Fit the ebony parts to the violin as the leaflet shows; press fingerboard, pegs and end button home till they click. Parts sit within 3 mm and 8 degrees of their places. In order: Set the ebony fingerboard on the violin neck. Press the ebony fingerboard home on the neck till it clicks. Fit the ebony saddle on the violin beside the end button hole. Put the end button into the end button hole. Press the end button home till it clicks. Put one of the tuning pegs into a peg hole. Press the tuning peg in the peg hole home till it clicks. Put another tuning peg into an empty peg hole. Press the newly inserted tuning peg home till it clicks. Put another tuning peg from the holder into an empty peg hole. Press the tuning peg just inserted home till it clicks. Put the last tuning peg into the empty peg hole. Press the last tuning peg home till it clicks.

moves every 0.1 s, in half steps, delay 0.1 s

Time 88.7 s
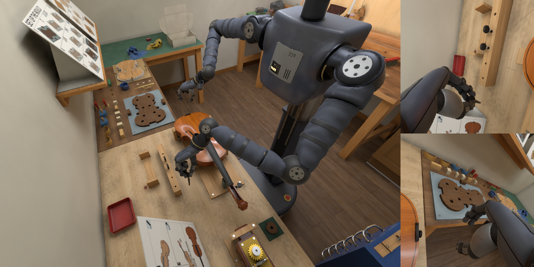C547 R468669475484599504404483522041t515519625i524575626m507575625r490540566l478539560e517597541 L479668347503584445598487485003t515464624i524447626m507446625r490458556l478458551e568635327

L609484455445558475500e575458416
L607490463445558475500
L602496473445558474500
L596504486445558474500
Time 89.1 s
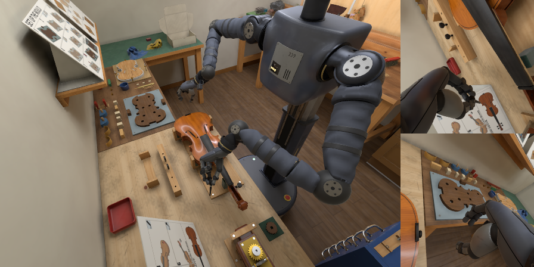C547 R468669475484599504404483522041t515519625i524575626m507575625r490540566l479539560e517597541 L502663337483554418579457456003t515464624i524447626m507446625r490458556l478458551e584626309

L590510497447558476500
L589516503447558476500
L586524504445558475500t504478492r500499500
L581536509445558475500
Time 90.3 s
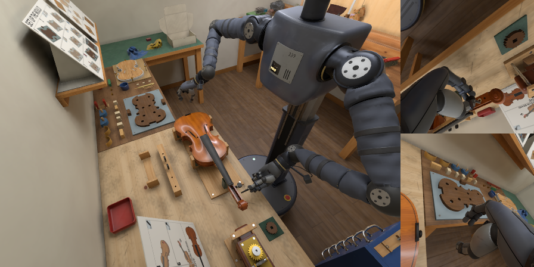C547 R468669475484599504404483522041t515519625i524575626m507575625r490540566l478539560e517597541 L542684340409499458504400493003t515464624i524447626m507446625r490457556l478458551e609619300

hold
hold
hold
hold
L498500499498500501500t504478491i496513494
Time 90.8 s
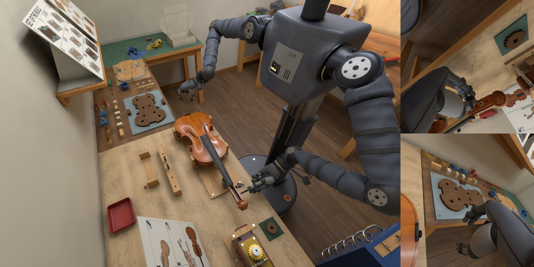C547 R468669475484599504404483522041t515519625i524575626m507575625r490540566l478539560e517597541 L541686340409500459502400495003t515464624i524447626m507446625r490457556l478458551e609619300

L494500498
L490500497498500501500
L487498494496500501500
L485498494
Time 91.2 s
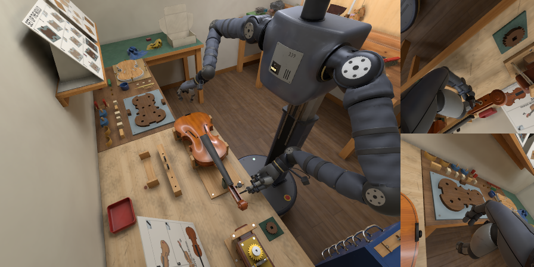C547 R468669475484599504404483522041t515519625i524575626m507575625r490540566l479539560e517597541 L540686339409498459504400497003t515464624i523446626m507446625r490457556l478458551e608620300

L485500494
L485500494
L485500494
L486500492
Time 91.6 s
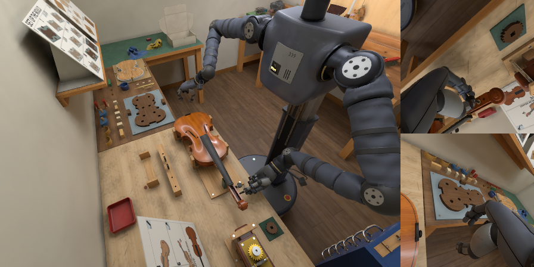C547 R468669475483599504404483522041t515519625i524575626m507575625r490540566l478539560e517597541 L537686338409498460503400498003t515464624i523446626m507446625r490457556l478458551e607620300

L486498492
hold
hold
hold
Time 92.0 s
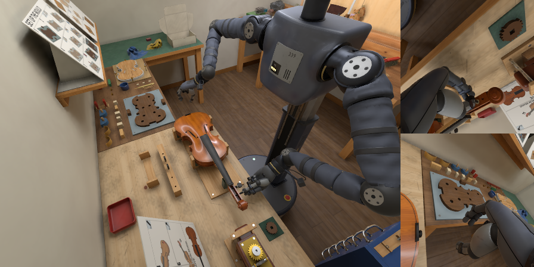C547 R468669475484599504404483522041t515519625i524575626m507575625r490540566l479539560e517597541 L536686338409498459503400498003t515464624i523446626m507446625r490457556l478458551e606619300

Lt502489497i499507498m499506498
L496500499t500500499i500501500m500501500
Lt500502500i500499500m500499500
L498498499t500502500i499497500m500497500
L502498501t500503500i500496500m500496500
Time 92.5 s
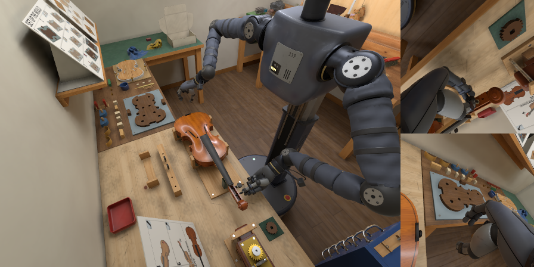C547 R468669475484599504404483522041t515519625i524575626m507575625r490540566l478539560e517597541 L536686338409498459503400498006t515466624i523445626m506445625r490457556l478458551e606620300

L508500502t500505500i500491500m500492500r500501502l500501501
L515502506t500504500i500493499r500500504l500502505
L519502508t500501500r500501504l500501504
L517500507499500498500i500499500r500503504l501502504
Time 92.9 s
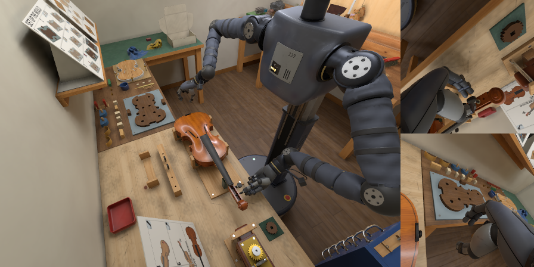C547 R468669475484599504404483522041t515519625i524575626m507575625r490540566l479539560e517597542 L538686339409498460503400498018t515470624i523437625m506437625r490457559l478460553e607620300

L515498506497500495500r500503504l501501504
L512496503497500495500i501500500r500501504l501501504
L508496502497500497500r500499504l500499503
Lr500500502l500500502
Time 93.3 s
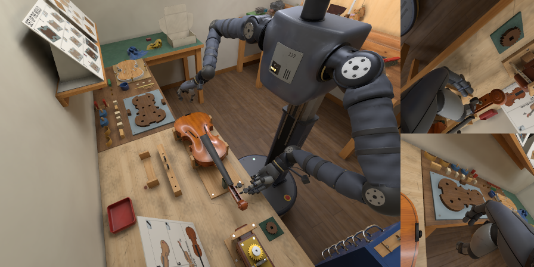C547 R468669475484599504404483522041t515519625i524575626m507575625r490540566l478539560e517597541 L541685339409500460501400500018t515470624i524437625m506437625r490460564l479461558e608620300

Lr500500502l500500501
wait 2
Lt500496500i500504500m500505500
L498500499
Lt500496500i500505500m500505500
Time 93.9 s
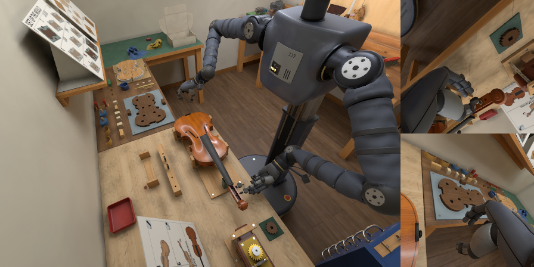C547 R468669475484599504404483522041t515519625i524575626m507575625r490540566l478539560e517597541 L541685340409500460500400500015t515468624i524438625m506439625r490460566l479461559e608620300

Lt500496500i500505500m500505500
L498498499t500496500i500505500m500505500
L496498499t500496500i500505500m500505500
Lt500496500i500505500m500505500
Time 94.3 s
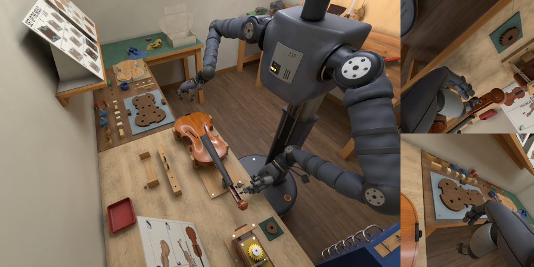C547 R468669475484599504404483522041t515519625i524575626m507575625r490540566l478539560e517597541 L540685340409500460500400500004t515463624i524444625m506445625r490460566l479461559e608620300

L498500499499500498500t500496500i500505500m500504500
L496500499t500496500m500500499
L495500496t500499500i499501500m500502499
L495500496t500496498i499502499m499504498r500500499l500500499
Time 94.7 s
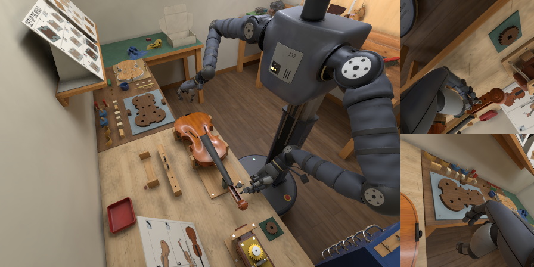C547 R468669475484599504404483522041t515519625i524575626m507575625r490540566l478539560e517597541 L540685339409500460499400501000t515459624i524449626m507448626r490460566l479461559e607620300

L492500493t501490496i498506497m499508497r500500497l501500497e490496497
L486500492t501489496
L480500490r500500497
L475498486r500500497l501499497
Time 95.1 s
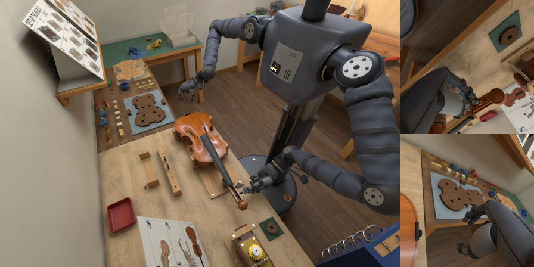C547 R468669475483599504404483522041t515519625i524575626m507575625r490540566l478539560e517597541 L539686339408501460499400500000t515458624i523450625m506449625r490460563l479461557e606620300

L472496483
L470496483r500500497
L471498485499498502500r500500497l500500498
hold
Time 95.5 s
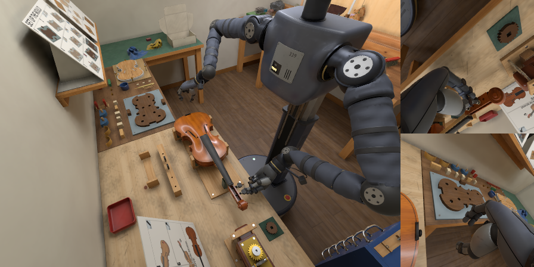C547 R468669475483599504404483522041t515519625i524575626m507575625r490540566l478539560e517597541 L537686338408501460499400500000t515458624i523450625m506449625r491460560l480460554e605619300

Lr499499497l500500498
hold
hold
L482496491r500499499l500499499
L492496493
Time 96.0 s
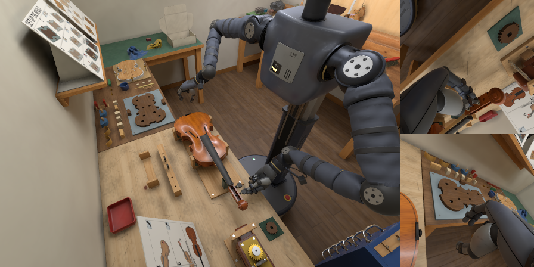C547 R468668475483598504404483522041t515519625i524575626m507575625r490540566l478539560e517597541 L537686338409501459499400500000t515458624i523450625m506449625r490459557l479460552e605619300

L504496501
L517498507r500499499l500499499
L526498512t501493498i499504499
L526498512502500501500m500506497r500499499
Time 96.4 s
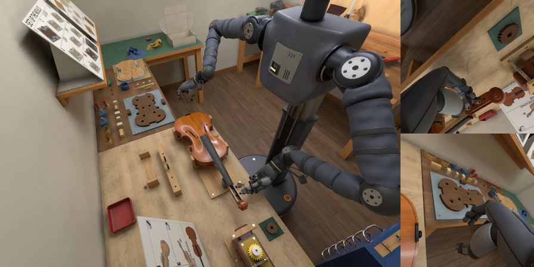C547 R467669475484599505404483522041t515519625i524575626m507575625r490540566l479539560e517597542 L538685339409500459500400501000t515457623i524450625m506449625r490458557l478459551e606620300

R502500499 L517500507t501491497i498505498
hold
R498500499
R499500502 L498500499i499505498
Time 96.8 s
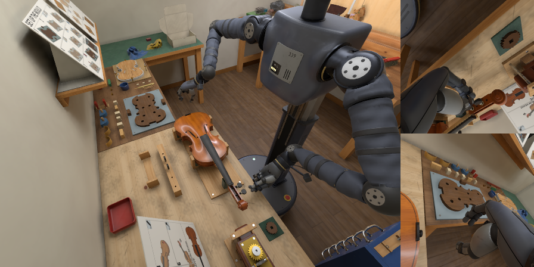C547 R468669475484599504404483522041t515519625i524575626m507575625r490540566l479539560e517598541 L543685340409500459500400500000t515457624i523450625m507450625r490458556l478458550e608620300

B500500501
Lt500498499i500502499m499502499r499499500 B502500507
Lr500500502l500500502 B505500518
Lt501498499i500501500m499501499r500501503l501501503 B508500531
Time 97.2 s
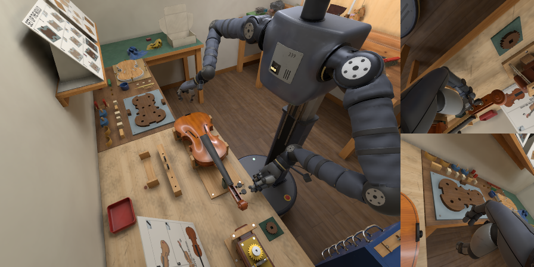C547 R467669474483599504404483521041t515519625i524575626m507575625r490540566l478539560e516597541 L543685340409500458500400500000t515458624i524450625m507450625r490457556l478458550e609620300

R497500495 L499502496r500501503 B511500542
R498500495 Li499502500r500501502l501501502 B513501552
Lt500497499m500502499 B515501561
Lr500500501l500500501 B517501567
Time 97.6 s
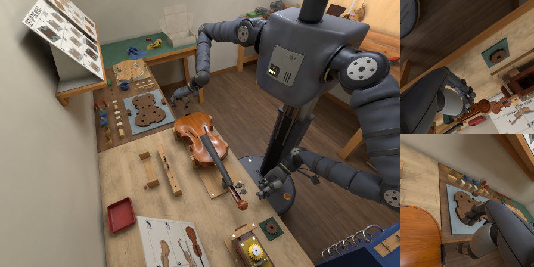C547 R459669455483599502402483509041t515519625i524575626m507575625r490540566l478539560e499598527 L550685331415500447500400500000t515458624i524449626m506450625r490458559l479459553e621620300

Ll500500501 B518501570
R499500497 L501500498 B518501573
B518501573
B518501571
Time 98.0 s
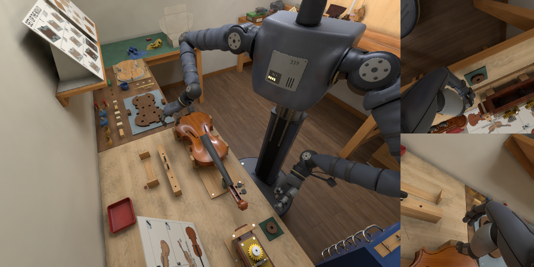C547 R450669419483599499402483487041t515519625i524575626m507575625r490540566l478539560e474598499 L566685319428500430500400500000t515458624i523450626m506450625r490458560l478460555e642620304

B517501566
B515501560
B512501551
B510501540
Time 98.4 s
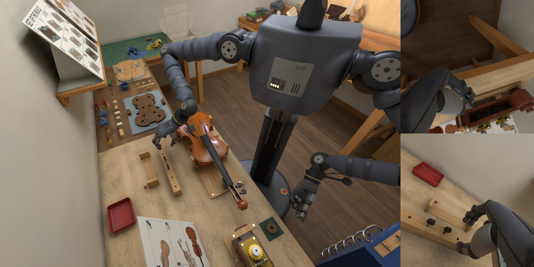C547 R449669385484599495407483467041t515519625i524575626m507575625r490540566l479539560e455598468 L584685310444500417500400500000t515458624i523450626m506450625r490458560l478460555e661620312

R501498504 L500500503 B507501528
B504501516
R499500506 L497498502
hold
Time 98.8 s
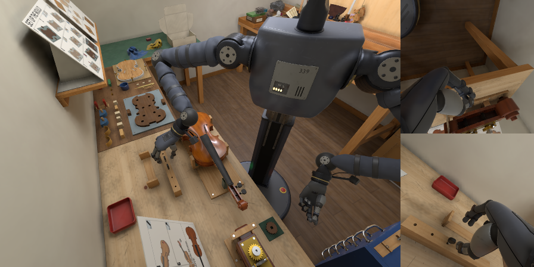C547 R451669369484599494410483459041t515519625i524575626m507575625r490540566l479539560e450598453 L592686308452500412500400500000t515458624i523450626m506450625r490458560l478460555e668620316

hold
hold
hold
R500512500t500504500i500497500m500497500
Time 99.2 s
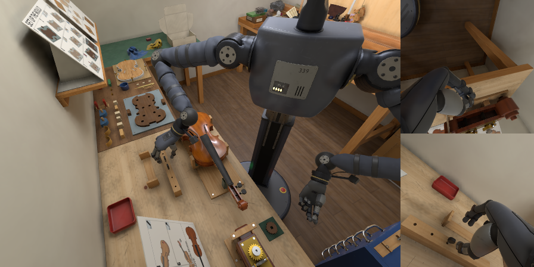C547 R451669370484599494410483459041t515519625i524575626m507575625r490540566l479539560e449597453 L591685308452500412500400500000t515458624i523450626m506450625r490458560l478460555e668620316

R498526501t500506500i500495500m500495500
R500540503t500506500i500494500m500495500
R500550503498500501500t500506500i500494500m500495500
R498550501t500506500i500494500m500495500
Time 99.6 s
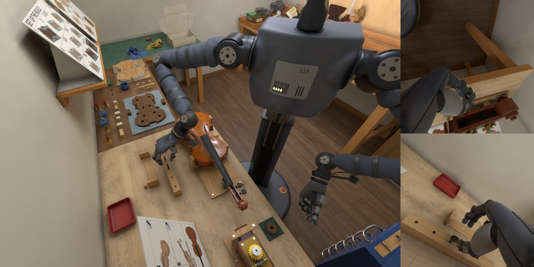C547 R450674370484599494410483459032t515523625i524570626m507571625r490540566l479539560e450601453 L591685308452500412500400500000t515458624i523450626m506450625r490458560l478460555e668620316

R498542501t500506500i500494500m500495500
R498528501t500506500i500494500m500495500
R500518500t500505500i500494500m500495500
Rt500506500i500494500m500495500
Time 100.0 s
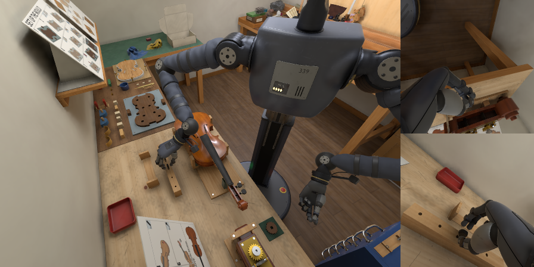C547 R450683370484598493411482459018t515530625i524563626m506565625r490540566l479539560e452606452 L591685308452500412500400500000t515458624i523450626m506450625r490458560l478460555e668620316

Rt500506500i500494500m500495500
R500500500t500506500i500494500m500495500
Rt500506500i500494500m500495500
Rt500501499i500498499m500497500
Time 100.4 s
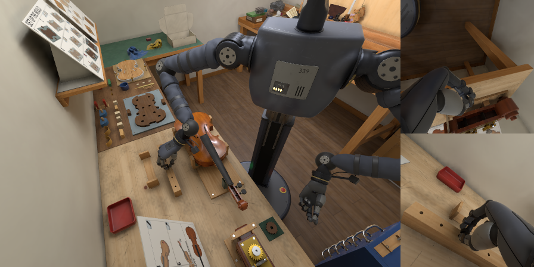C547 R450684370484598493411482459006t515536625i524557626m507559626r490540566l479539560e453607452 L592685308452500412500400500000t515458624i523450626m506450625r490458560l478460555e668620316

Rt501510496i499495498m499496498r500500499l500500499
Rt502519492i498491496m499493496r500500497l501500497
Rt503526489i497488495m499490494
Rr500500497l501501497
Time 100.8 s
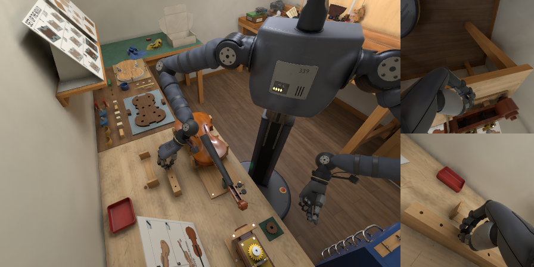C547 R450685370484598493411482459003t515537624i524555626m506557625r490540565l479539559e453607452 L591685308452500412500400500000t515458624i523450626m506450625r490458560l478460555e668620316

Rt502523491r500500497l501501497
hold
R500492500r500500497l500500498
R500482500r500500497l500500498
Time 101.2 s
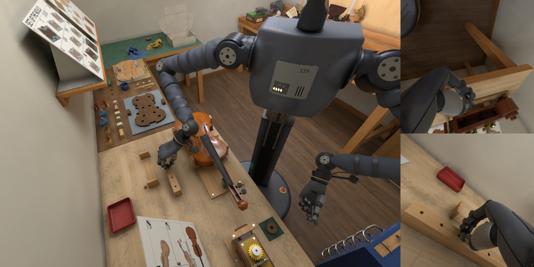C547 R450685370484598493411482459002t515538624i524555626m506557625r490540561l479540555e453607452 L592685308452500412500400500000t515458624i523450626m506450625r490458560l478460555e668620316

R500472500
R500466500r500501497l500501498
R500470500
R500480500
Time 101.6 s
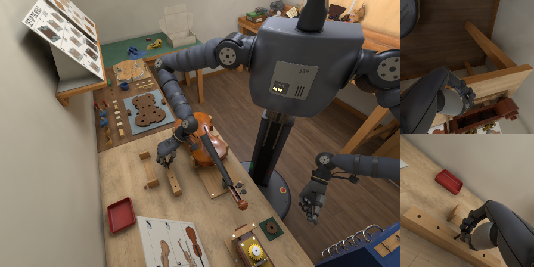C547 R450679370484598493411482459002t515538624i524555626m506557625r490540558l479540553e451604453 L591685308452500412500400500000t515458624i523450626m506450625r490458560l478460555e668620316

R500490500
Rr499501499l500501499
R500500500
hold
R500500497500502497500r500502499
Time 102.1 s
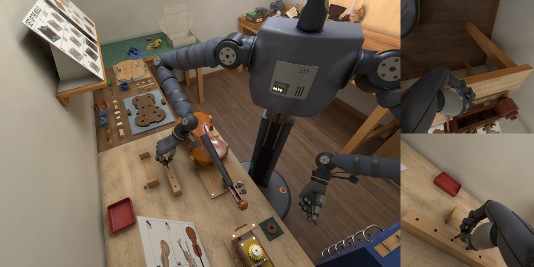C547 R450676370484598493411482459002t515538624i524555626m506557625r490542556l478542551e451602453 L591685308452500412500400500000t515458624i523450626m506450625r490458560l478460555e668620316

R509494486505502489500
R522488466511500477500
R539486442520502463500
R554486421527504448500
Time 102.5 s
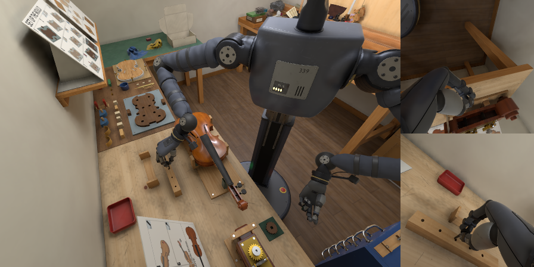C547 R453675367493600497409492459002t515538624i524555626m506557625r490543556l478542551e451604451 L591685308452500412500400500000t515458624i523450626m506450625r490458560l478460555e668620316

R564490408531502438500e511574390
R572496402533500434500e519570367
R577502402535502432500e532562358
R579506405535502432500
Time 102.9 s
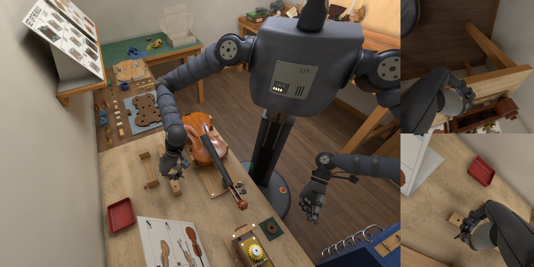C547 R467673348537591518416541465002t515538624i524555626m506557625r490543556l478542551e453620428 L591685308452500412500400500000t515458624i523450626m506450625r490458560l478460555e668620317

R583514414533502434500
R589526425533502436500e554522378
R593538441531504440500e556514394
R593548454527504445500e567516411
